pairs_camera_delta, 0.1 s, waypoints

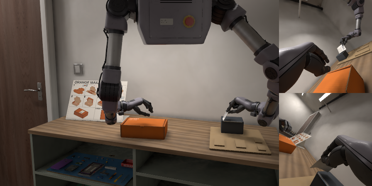R 489 96 1464, -52 52 68, -36 -85 38, 0, tips 14 41 124, 21 49 125, 5 44 69, -11 40 61, -27 38 55. L 55 109 1495, 74 59 31, -61 79 -4, 10, tips 15 -35 124, 22 -60 125, 5 -60 126, -12 -60 122, -31 -61 109. Base. Camera 498, -1 -99 -17

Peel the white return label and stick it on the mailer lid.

R: position x=-106 y=-4 z=+3 rotation rx=+0.0 ry=-4.9 rz=-0.8 grip=+1 thumb thumb_x=+3 thumb_y=+13 thumb_z=-5 index index_x=-2 index_y=-12 index_z=-5 middle middle_x=+0 middle_y=+0 middle_z=-3 ring ring_x=+0 ring_y=+1 ring_z=-4 little little_x=+0 little_y=+1 little_z=-2 | L: position x=-1 y=-1 z=+0 rotation rx=+0.0 ry=+0.0 rz=+0.0 grip=+1 thumb thumb_x=+0 thumb_y=+1 thumb_z=+0 index index_x=+0 index_y=+0 index_z=+0 ring ring_x=+0 ring_y=+0 ring_z=+0 little little_x=+0 little_y=+0 little_z=+0 | base forward=+0 left=-1 turn_left=+0.0
